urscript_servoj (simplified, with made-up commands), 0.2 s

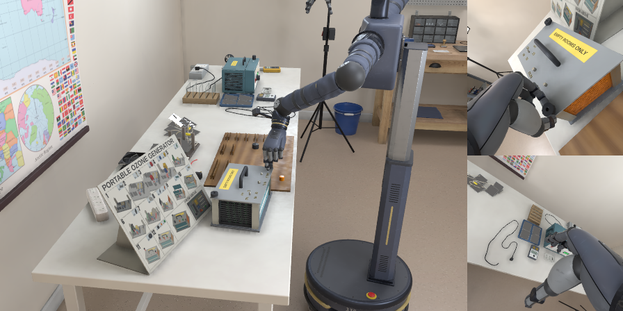R joints 41 122 -11 118 117 -70 19, 361 -411 545, 0 0 -100, 100 0 0, 96, tips 15 -12 123, 21 106 124, 4 106 125, -13 107 122, -28 104 102. L joints 47 90 -82 114 -139 79 -52, 345 549 129, 0 0 -100, -5 -100 0, 12, tips 16 -28 124, 15 -64 125, 7 -45 63, -10 -43 56, -22 -42 51. Torso joints 921. Base. Camera -57 2094 909, 30 -86 -42, -94 -33 0
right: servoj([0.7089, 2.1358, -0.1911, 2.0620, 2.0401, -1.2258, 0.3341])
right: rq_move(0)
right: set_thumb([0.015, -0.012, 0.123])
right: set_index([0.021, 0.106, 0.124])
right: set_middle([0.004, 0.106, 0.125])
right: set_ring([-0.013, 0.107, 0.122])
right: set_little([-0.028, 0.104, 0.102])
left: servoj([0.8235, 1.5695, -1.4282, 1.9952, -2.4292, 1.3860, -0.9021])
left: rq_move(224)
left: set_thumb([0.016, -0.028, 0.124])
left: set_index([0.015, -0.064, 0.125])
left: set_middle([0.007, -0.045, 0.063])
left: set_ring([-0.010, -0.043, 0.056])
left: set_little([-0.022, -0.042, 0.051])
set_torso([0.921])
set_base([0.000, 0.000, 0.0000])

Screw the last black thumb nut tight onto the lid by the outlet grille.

right: servoj([0.7058, 2.1356, -0.1887, 2.0617, 2.0395, -1.2250, 0.3353])
left: servoj([0.7991, 1.6134, -1.4400, 2.0259, -2.5039, 1.2770, -0.9872])
left: rq_move(255)
left: set_thumb([0.016, -0.032, 0.123])
left: set_index([0.016, -0.059, 0.124])
left: set_middle([0.007, -0.045, 0.064])
left: set_ring([-0.010, -0.043, 0.057])
left: set_little([-0.022, -0.042, 0.052])
set_base([0.000, 0.000, -0.0004])
